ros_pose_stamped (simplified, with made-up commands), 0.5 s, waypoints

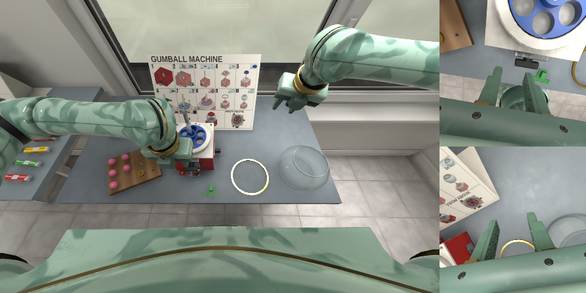R 500 -208 216, 33 0 -95, -25 -96 -9, 42. L 340 122 149, 7 1 -100, -6 -100 -1, 32. Base. Head 0 60. Camera 157 -1 558, 50 0 -86, -1 -100 0
right_pose: {position: {x: 0.4996, y: -0.2076, z: 0.2163}, orientation: {x: -0.978, y: 0.131, z: -0.164, w: 0.023}}
right_gripper: {position: 0.0424}
left_pose: {position: {x: 0.3398, y: 0.1225, z: 0.1495}, orientation: {x: -0.999, y: 0.031, z: -0.035, w: 0.006}}
left_gripper: {position: 0.0320}
base: {forward: 0.0000, left: 0.0000, turn_left: 0.000}
head: {pan: -0.007, tilt: 1.042}

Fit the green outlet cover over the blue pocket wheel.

right_pose: {position: {x: 0.5145, y: -0.2644, z: 0.2239}, orientation: {x: -0.959, y: 0.261, z: -0.106, w: -0.028}}
left_pose: {position: {x: 0.2976, y: 0.0439, z: 0.0716}, orientation: {x: -0.998, y: 0.060, z: -0.029, w: -0.001}}
base: {forward: 0.0002, left: -0.0002, turn_left: 0.000}
